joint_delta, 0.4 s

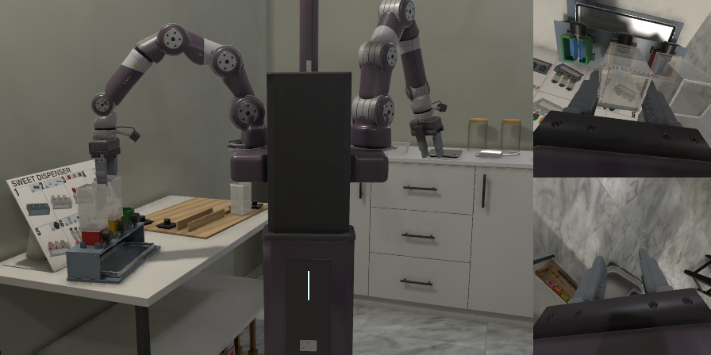R joints 40 7 18 132 -47 10 -130, 284 -412 290, 13 -28 -95, -71 -70 11, 48. L joints 103 21 34 84 0 41 -19, -34 592 258, 0 1 -100, -99 11 0, 59. Torso joints 787. Base. Camera -1736 3 592, 98 7 -19, 7 -100 -1

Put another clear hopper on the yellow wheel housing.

R500499501500500500501500 L500510504496500490500492 B500500500
